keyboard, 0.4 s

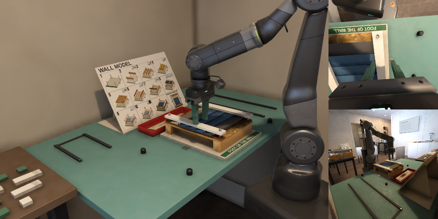R 108 427 1002, -1 100 0, -68 0 -74, 46. Base. Camera 534, -2 36 93, 100 5 0

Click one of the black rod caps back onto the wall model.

> a21 f16 s64 q8 x6
